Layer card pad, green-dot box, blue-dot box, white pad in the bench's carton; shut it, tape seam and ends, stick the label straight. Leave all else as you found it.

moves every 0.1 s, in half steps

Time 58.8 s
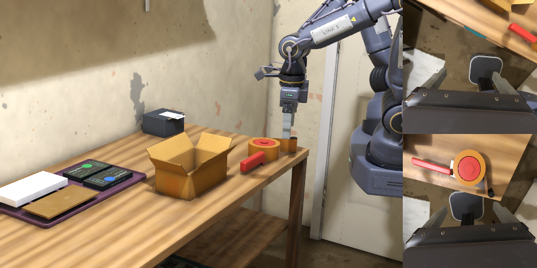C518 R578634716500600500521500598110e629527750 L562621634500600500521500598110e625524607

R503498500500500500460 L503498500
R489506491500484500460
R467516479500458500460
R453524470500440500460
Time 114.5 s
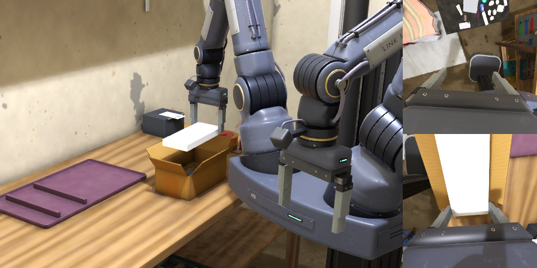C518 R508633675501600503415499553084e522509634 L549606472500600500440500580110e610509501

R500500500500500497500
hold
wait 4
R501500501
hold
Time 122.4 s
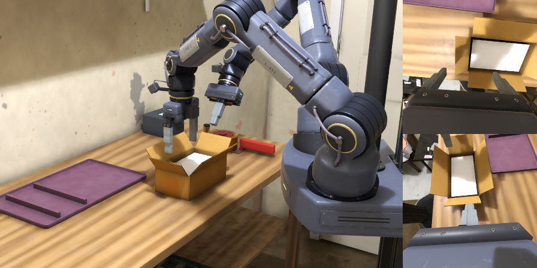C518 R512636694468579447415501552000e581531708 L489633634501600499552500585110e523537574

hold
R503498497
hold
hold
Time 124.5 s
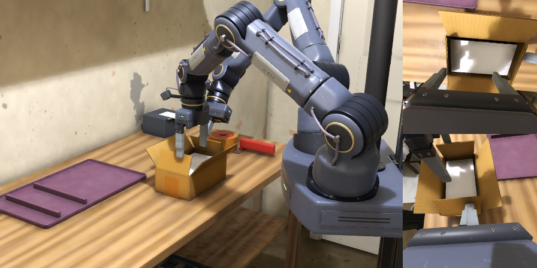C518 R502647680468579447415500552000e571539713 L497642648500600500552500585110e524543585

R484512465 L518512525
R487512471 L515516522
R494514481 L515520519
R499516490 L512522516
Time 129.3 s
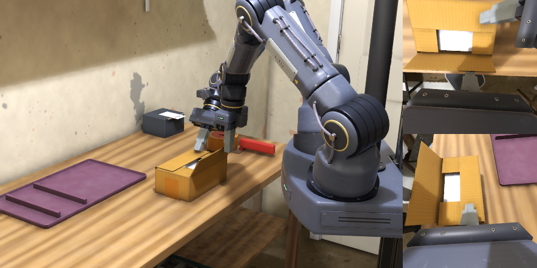C518 R500651673468579447414499551000e567543715 L523643652496600505556498583000e535534589

L467488520518522513500
L472492520516522515500
L477496522516520515500
L477500522519522515500
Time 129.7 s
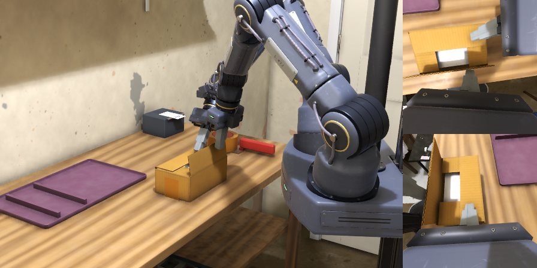C518 R500651673468579447414499551000e567543715 L516642657488597519569495572000e534534587

L478502518519522515500
L478508515518522516500
L477512513516520515500
L472512517518522513500
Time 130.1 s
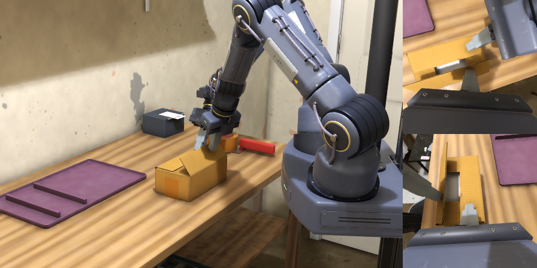C518 R500651673468579447414499551000e567543715 L511644661482592535582494557000e533534586

L469512523519522515500
L468514522518520516500
L471516519518520516500
L474518510518520516500
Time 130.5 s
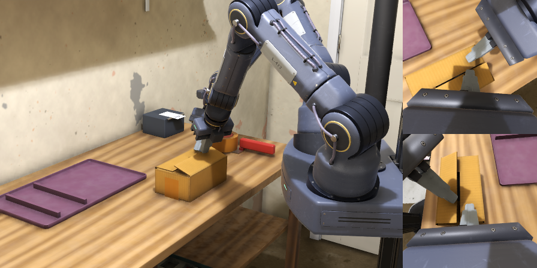C518 R500651673468579447414499551000e567543715 L505647665479585549590496544000e531537588

L483520502515520513500
L492514497508512509500
hold
hold
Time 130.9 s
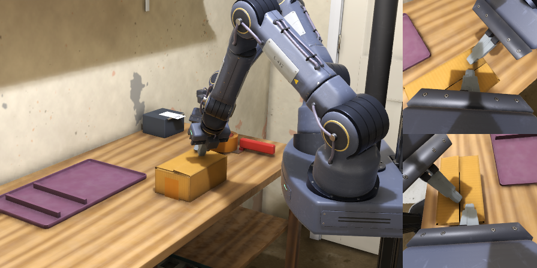C518 R500651673468579447414499551000e567543715 L503649666479579557594499535000e533538591

hold
L494504500500504500540
L491504503501508501500
L491508503501506501500
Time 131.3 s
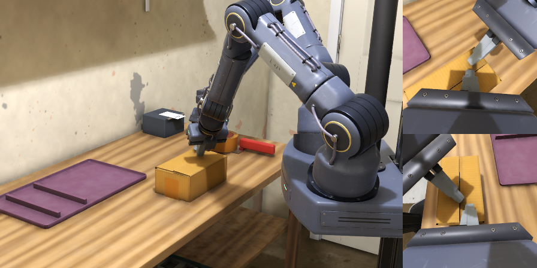C518 R500651673468579447414499551000e567543715 L502650666481579559595500531000e529540589

R507500499500500497540 L496512501
R516468515500504497540 L500510500
R526436533500510497540
R534438542500520497540
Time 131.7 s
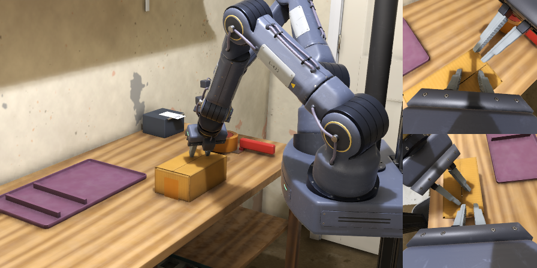C518 R504642678466579449417500556025e572537712 L502650667482578559595500530039e529541589

R535464541500530497538
R535480541502536496500
R535486541502538496500
R535490541500538494500
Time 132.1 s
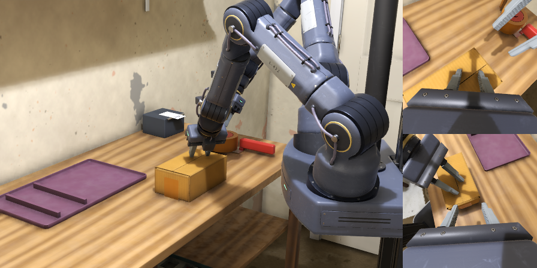C518 R512638688456581461435502576055e583528706 L502651667482578559595500530039e529541589

R535490541500536494500
R535490538502536496500
R537492540502536496500
R537496542502536496500
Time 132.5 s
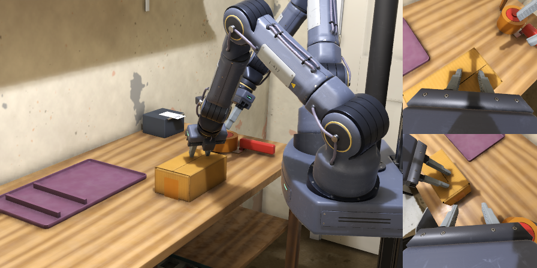C518 R520637697450583474459504591055e589523700 L502651667482578560595500530039e529541589

R537498542502538496500
R540500542502538496500
R540502542500536494500
R540504542500536494500
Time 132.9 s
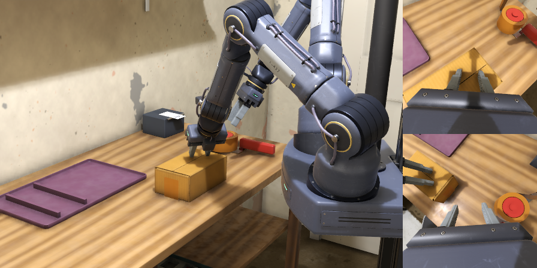C518 R528637707448585489487504599055e592519695 L502651667481578559595500530039e529541589

R542508545503538494500
R542512545503536494500
R541514544502536496500
R542514545502536496500
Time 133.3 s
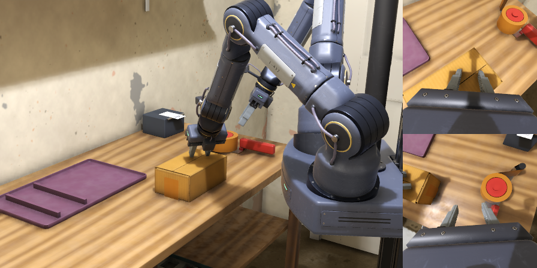C518 R537640717451587505515503599055e595519694 L502651667481578559595500530039e529541589

R544514547502536496500
R542514545502536496500
R542516545502536496500
R545516545500538494500
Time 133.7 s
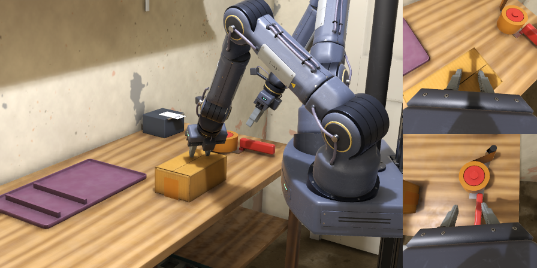C518 R546644728457588518542502591055e600522696 L502651667481578559595500530039e529541589

R542514543500536494500
R526508525502522496500
R508500506
hold
